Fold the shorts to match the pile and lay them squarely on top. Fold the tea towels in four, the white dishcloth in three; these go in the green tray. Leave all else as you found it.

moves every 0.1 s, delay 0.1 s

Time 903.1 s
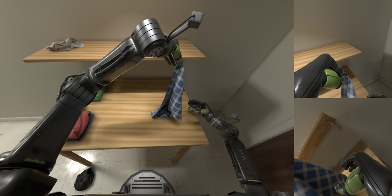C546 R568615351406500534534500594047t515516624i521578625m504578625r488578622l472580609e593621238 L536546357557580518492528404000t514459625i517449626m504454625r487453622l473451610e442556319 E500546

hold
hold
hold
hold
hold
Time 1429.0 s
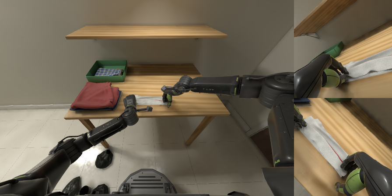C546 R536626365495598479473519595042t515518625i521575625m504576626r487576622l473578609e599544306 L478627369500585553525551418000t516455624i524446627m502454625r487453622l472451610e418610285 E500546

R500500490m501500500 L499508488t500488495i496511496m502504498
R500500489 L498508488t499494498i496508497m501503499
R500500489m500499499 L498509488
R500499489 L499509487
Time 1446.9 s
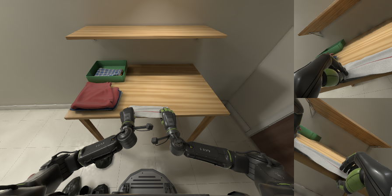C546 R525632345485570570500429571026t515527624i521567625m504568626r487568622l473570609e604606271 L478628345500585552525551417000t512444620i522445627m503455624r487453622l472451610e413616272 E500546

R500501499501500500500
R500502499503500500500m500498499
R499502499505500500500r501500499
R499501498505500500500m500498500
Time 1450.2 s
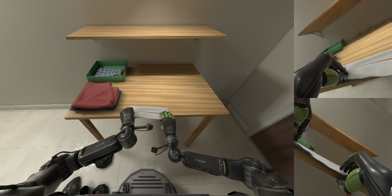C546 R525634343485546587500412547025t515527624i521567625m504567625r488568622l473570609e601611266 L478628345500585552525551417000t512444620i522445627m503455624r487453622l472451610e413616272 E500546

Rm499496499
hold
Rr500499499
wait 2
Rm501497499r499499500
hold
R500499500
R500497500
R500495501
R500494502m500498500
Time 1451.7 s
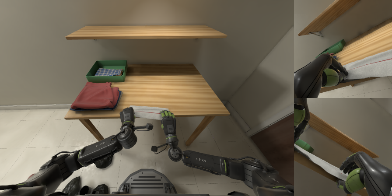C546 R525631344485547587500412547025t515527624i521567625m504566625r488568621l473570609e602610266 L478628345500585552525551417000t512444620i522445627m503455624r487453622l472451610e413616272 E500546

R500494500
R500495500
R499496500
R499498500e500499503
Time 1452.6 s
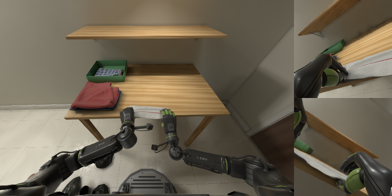C546 R525628344485547587500412547025t515527624i521567625m504567625r488568621l473570609e603609267 L478627345500585552525551417000t512444620i522445627m503455624r487453622l472451610e413616272 E500546

R500499499
Rt500504500i500495500m500494500r500496500l500495500
R499499498t500504500i500495500m500494500r500496500l500495500
Ri500495500m500494500r500496500l500495500
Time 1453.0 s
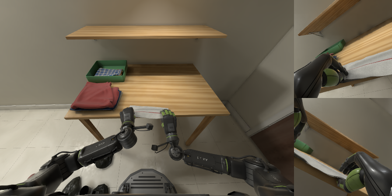C546 R525628344485547587500412547015t515531624i521561626m504561626r488563621l472564609e603609267 L478627345500585552525551417000t512444620i522445627m503455624r487453622l472451610e413616272 E500546

R499500499t500504500i500495500m500494500r500496500l500495500
R500500499t500504500i500494500m500494500r500496500l500495500
Rt500504500i500494500m500494500r500496500l500495500
R500500498t500504500i500494499m500494499r500496500l500495500
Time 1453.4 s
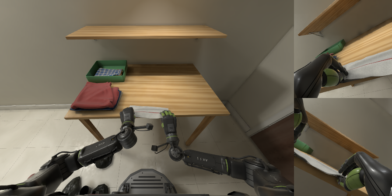C546 R525628343485547587500412547003t516535624i521555626m504553626r488558621l472557609e603609267 L478627345500585552525551417000t512444620i522445627m503455624r487453622l472451610e413616272 E500546

R499501498t499504500i500494499m500494499r500496500l500495500
R499501499t499505500i500494499m500495499r500496500l500495500
Rt500506500r500496500l500495500
R500500500t500508498r500493500
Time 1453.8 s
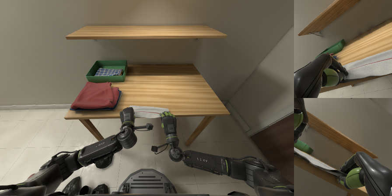C546 R525629343485547587500412547000t515536626i521552626m504550627r488553621l472551609e603609266 L478627345500585552525551417000t512444620i522445627m503455624r487453622l472451610e413616272 E500546

Rt501520493i499489496m501492497
Rt503530487i498484493m501489495
Rt503533485i498482492m501488494
hold
Rt503533485
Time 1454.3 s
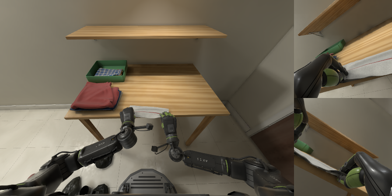C546 R525629343485546587500412547000t515536625i521551626m505550627r488548622l472549609e603609266 L478627345500585552525551417000t512444620i522445627m503455624r487453622l472451610e413616272 E500546

Ri499482492
hold
hold
hold
Lm502506497
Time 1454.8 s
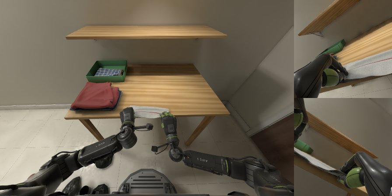C546 R525629343485546587500412547000t516536625i522551626m505550627r488548622l472549609e603609266 L478627345500585552525551417000t512444620i522445627m503455624r487453622l472451610e413616272 E500546

Lt505492496i498513495m501502499r500496501l499496500
L500500500t503512502i499497499m501488501r499486501l499488501
Lt503525504i499487499m500481501r500476502l500481501
Lt502533505i499484499m501476502r500484500l501484500
Lt502538506i497485498m501476503r501493498l501490499
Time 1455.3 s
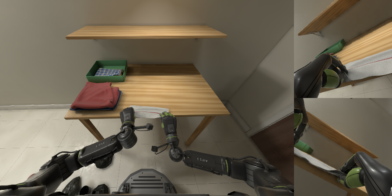C546 R525629343485547587500412547000t516536625i522551626m505550627r488548622l472549609e603609266 L478627345500585552525550417008t516459622i522434626m503439625r487433623l472434610e414616272 E500546

Lt500525502i499493499r501496498l501494499
Lt500509501i499499500m500497500l501495499
Lt499499500
Lt499496500l500498500
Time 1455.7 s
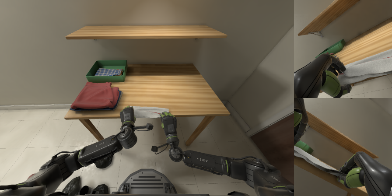C546 R525629343485547587500412547000t516536625i522551626m505550627r488548622l472549609e603609266 L478628345500585552525550417038t516481625i521428625m504429625r488429621l473427609e414616272 E500546

L499498500i500501500
Lt500498500
L500498500
L500498499
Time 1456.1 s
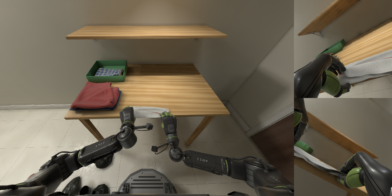C546 R525629343485547587500412547000t516536625i522551626m505550627r488548622l472549609e603609266 L478627345500585552525550417034t515478624i521429625m504429626r488429621l472426609e413616272 E500546

L500497499
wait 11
L499500500
hold
hold
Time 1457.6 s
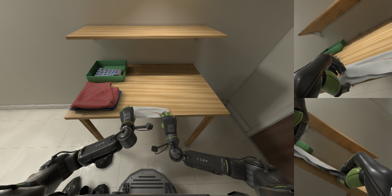C546 R525629343485547587500412547000t516536625i522551626m505550627r488548622l472549609e603609266 L478627344500585552525550417033t515477624i521429625m504429626r488429621l472427609e413616272 E500546

L500499499
L500498498
L500498496
L499499496
L499500496
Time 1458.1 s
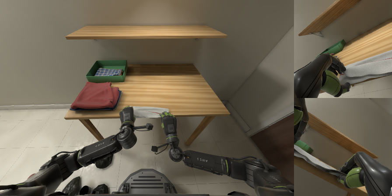C546 R525629343485547587500412547000t516536625i522551626m505550627r488548622l472549609e603609266 L478626343500585552525550417033t515477624i521429625m504429626r488429621l472427609e413616272 E500546

L500501495
L499501495
L499501496
L499502497
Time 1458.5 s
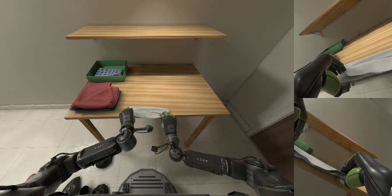C546 R525629343485547587500412547000t516536625i522551626m505550627r488548622l472549609e603609266 L477627342500585552525550417033t515477624i521429625m504429626r488429621l472427609e413616271 E500546

L498502497
L497501498
L497500499
L497500499
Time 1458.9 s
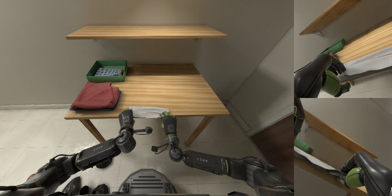C546 R525629343485547587500412547000t516536625i522551626m505550627r488548622l472549609e603609266 L477628341500585552525550417033t515477624i521429625m504429626r488429621l472427609e412616270 E500546

L497501499
hold
L498500500
hold
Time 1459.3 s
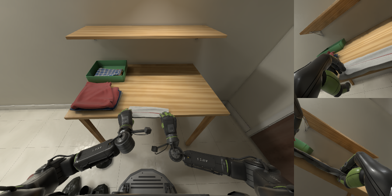C546 R525629343485547587500412547000t516536625i522551626m505550627r488548622l472549609e603609266 L476628340500585552525550417033t515477624i521429625m504429625r488429621l472427609e411616269 E500546

hold
L500499500m500492500r500492500
Lm500490501r500490501
Lm500490501r500490501
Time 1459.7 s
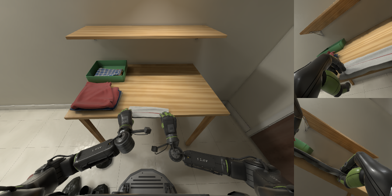C546 R525629343485547587500412547000t516536625i522551626m505550627r488548622l472549609e603609266 L476628340500585552525550417036t515477624i521429625m504423626r488423622l472427609e411616269 E500546

Lm500489501r500490500
Lm500490500
Lm500491500
Lm500491499
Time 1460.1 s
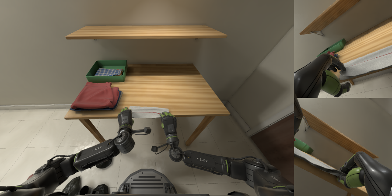C546 R525629343485547587500412547000t516536625i522551626m505550627r488548622l472549609e603609266 L476628340500585552525550417043t515477624i521429625m504411626r488413622l472427609e411616269 E500546

hold
hold
hold
hold
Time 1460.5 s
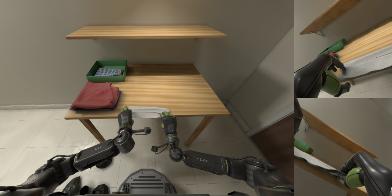C546 R525629343485547587500412547000t516536625i522551626m505550627r488548622l472549609e603609266 L476628340500585552525550417046t515477624i521429625m504405626r488413622l472427609e411616269 E500546

L501499498503502500500m500509500r500509500
L503499496505504501500m500511500r500512500
L503499496506505501500m500512500r500512500
L504499497507505501500m500512500r500505500
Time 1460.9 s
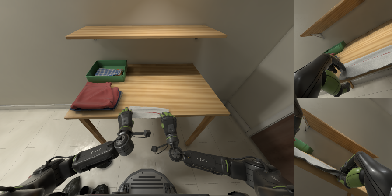C546 R525629343485547587500412547000t516536625i522551626m505550627r488548622l472549609e603609266 L477628339502582557520556419040t515477624i521429625m504415626r488424622l472427609e409616267 E500546

L504499497507506501500m500512500r500505500
L503500498507506501500t500498500i500502500m500500499e490494498
L504502498508507501500t501489498i500506499m500500499
L504503499508507501500t500498500i500501500m500502500
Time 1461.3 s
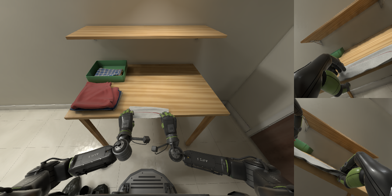C546 R525629343485546587500412547000t516536625i522551626m505550627r488548622l472549609e603609266 L479628339506575566512565425033t515474624i521431625m504421625r488428622l472427609e405614266 E500546

L503503499508507501500t500493498i500503499m500507499
L503504500508507501500t499506501i500496500m500506500
L503504503507507500500
L502504505506506500500
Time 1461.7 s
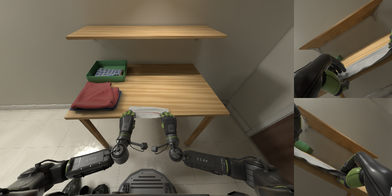C546 R525629343485547587500412547000t516536625i522551626m505550627r488548622l472549609e603609266 L481630340513567573503573432030t515474624i521430625m504428625r488429622l472427609e402612264 E500546

L501502507504504500500
L501501508503503500500
L500500508
L500501507
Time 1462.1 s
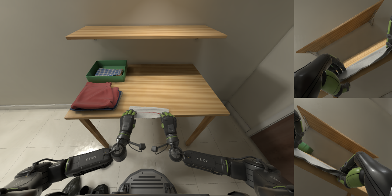C546 R525629343485547587500412547000t516536625i522551626m505550627r488548622l472549609e603609266 L481631343516563576499577436033t515477624i521429625m504429625r488429622l472427609e401611265 E500546

L500502504
L500504501
L500503500
L500501500
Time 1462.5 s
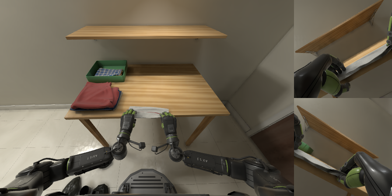C546 R525629343485547587500412547000t516536625i522551626m505550627r488548622l472549609e603609266 L481632344516563576500577436033t515477624i521429625m504429625r488428622l472427609e401612265 E500546

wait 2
L500500499
L500500498
L500500497
L500500497
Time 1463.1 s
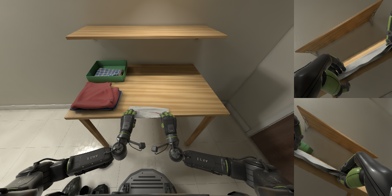C546 R525629343485547587500412547000t516536625i522551626m505550627r488548622l472549609e603609266 L481632344516563576500577436033t515477624i521429625m504429625r488428622l472427609e401612265 E500546

L500500498
L500500498
L500501499
L500502500
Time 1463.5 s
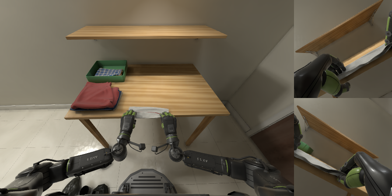C546 R525629343485547587500412547000t516536625i522551626m505550627r488548622l472549609e603609266 L481632343516563576500577436033t515477624i521429625m504428625r488428622l472427609e401612264 E500546

L500502500
L500502500m500501500
L500502500
L500502500m501502500r499502499
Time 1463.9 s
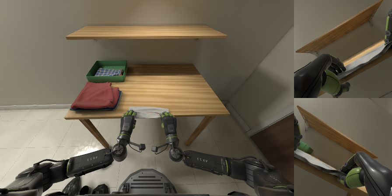C546 R525629343485546587500412547000t516536625i522551626m505550627r488548622l472549609e603609266 L481633343516563576499577436034t515477624i521429625m504428625r487427622l472427609e401612264 E500546

hold
hold
L500502500m500503500r500503500
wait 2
L500502499m500503500
Lm500504500r501503500
L500502498m500504499
L500502497r501504499
L500503497e499499502
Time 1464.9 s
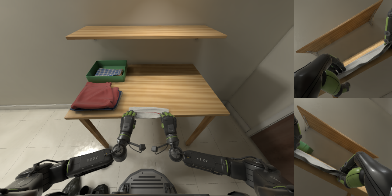C546 R525629343485546587500412547000t516536625i522551626m505550627r488548622l472549609e603609266 L481633342516563576500577436034t515477624i521429625m504428626r488427622l472427609e401612264 E500546

L500502497m500505499r500504499
R500500500 L500502497
L500503497r500504499
L500503497m500505498
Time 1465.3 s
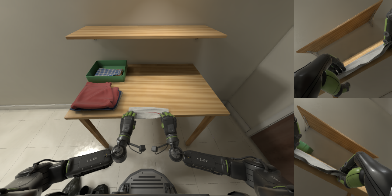C546 R525629343485546587500412547000t516536625i522551626m505550627r488548622l472549609e603609266 L481633341516563576499577437033t515477624i521429625m504428626r488428622l472427609e401612264 E500546

L500503497
L500503497
L500503497
L499503497
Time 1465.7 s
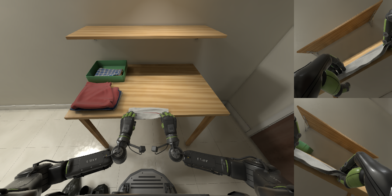C546 R525629343485546587500412547000t516536625i522551626m505550627r488548622l472549609e603609266 L481633340516563576499577437033t515477624i521429625m504429625r488429621l472427609e401612264 E500546

L499503497
L500503498
hold
hold
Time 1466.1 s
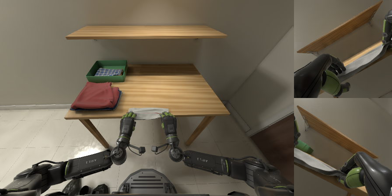C546 R525629343485546587500412547000t516536625i522551626m505550627r488548622l472549609e603609266 L481633340516563576499577437033t515477624i521429625m504429625r488429621l472427609e401612263 E500546

L500503499501500500500
L500504499504500500500m501505499r500503500
L500504500505500499500
L500504500506500499500
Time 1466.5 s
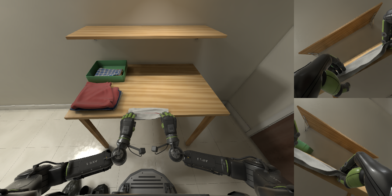C546 R525629343485546587500412547000t516536625i522551626m505550627r488548622l472549609e603609266 L481633340516558580499581441033t515477624i521429625m505429625r488429621l472427609e401613263 E500546

L500505500506499500500m500505499r499503500
L500505500507499500500
L499505501507500500500
L499505501507500500500m500504499
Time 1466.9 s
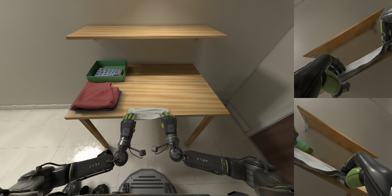C546 R525629343485546587500412547000t516536625i522551626m505550627r488548622l472549609e603609266 L481633340516548586500587451033t515477624i521429625m504430625r487429622l472427609e403614262 E500546

L499504501507500499500
L500503502507500499500
L500500502504500500500m499503499r500502499
L499497502r501502499
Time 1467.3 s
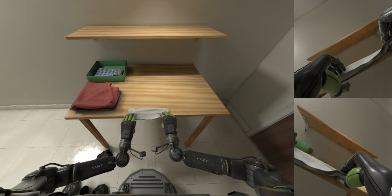C546 R525629343485546587500412547000t516536625i522551626m505550627r488548622l472549609e603609266 L481633340516540590500592460032t515477624i521429625m504431625r487430622l472427609e405615262 E500546

L499496503r501501500
L500495504m500501500r501500500
L500496504m500498501r500498500
L499497504m501497501r500498500
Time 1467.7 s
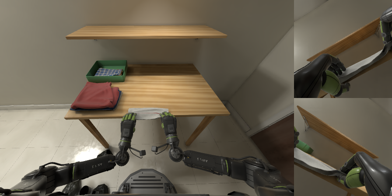C546 R525629343485546587500412547000t516536625i522551626m505550627r488548622l472549609e603609266 L481632342516540590500591459032t515477625i521429625m504432625r488430621l472427609e404615262 E500546

L499496503
L500495501
Lm500499500
L500499500
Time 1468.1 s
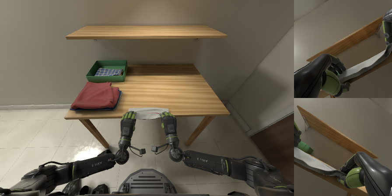C546 R525629343485547587500412547000t516536625i522551626m505550627r488548622l472549609e603609266 L481631342516540590500591459033t515477625i521429625m504429625r488429621l472427609e404614263 E500546

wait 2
L500498500
L500497500
L500496500
L500496500
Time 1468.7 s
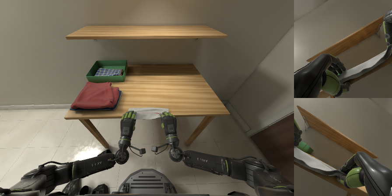C546 R525629343485547587500412547000t516536625i522551626m505550627r488548622l472549609e603609266 L481630342516540590500591459033t515477625i521429625m504429625r488429621l472427609e404614263 E500546

L500496501
L500495501499500500500
L500495500
L500496500499500500500
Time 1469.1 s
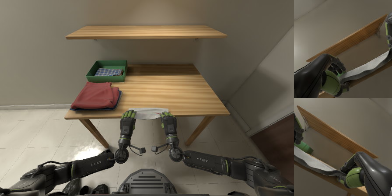C546 R525629343485546587500412547000t516536625i522551626m505550627r488548622l472549609e603609266 L481628343516541590500591459033t515477625i521429625m504429625r488429621l472427609e403614263 E500546

hold
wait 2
Lt500494500i500504500m500505500r500504500l500505500
L500500499499500500500
Lm500505500r500504500l500505500
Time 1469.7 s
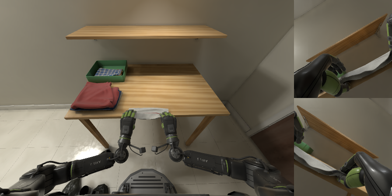C546 R525629343485547587500412547000t516536625i522551626m505550627r488548622l472549609e603609266 L481628343516542589500591458028t515474625i521431625m504431625r488431621l472429609e403614263 E500546

L500500499499500500500t500495500i500504500m500505500r500504500l500505500
L500501499499500500500t500496500m500505500r500504500l500505500
L499501499499500500500t500496500i500504500m500505500r500504500l500506500
L499500499498500500500t500495500i500504500m500505500r500504500l500506500
